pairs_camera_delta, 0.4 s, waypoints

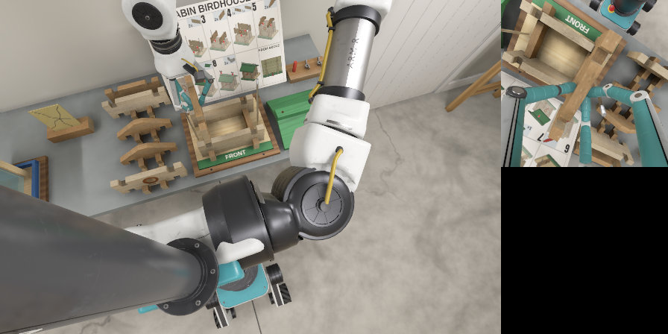R -156 -169 701, 3 36 93, -95 29 -8, 9, tips 0 -20 199, 5 5 197, -4 5 197. Base. Camera 792, -3 -36 -93

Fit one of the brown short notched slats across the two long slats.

position x=+3 y=+15 z=+28 rotation rx=+0.0 ry=+0.2 rz=+0.9 grip=+13 thumb thumb_x=+0 thumb_y=+33 thumb_z=-13 index index_x=-9 index_y=-24 index_z=-9 middle middle_x=+10 middle_y=-24 middle_z=-9 | base forward=+0 left=+0 turn_left=+0.0
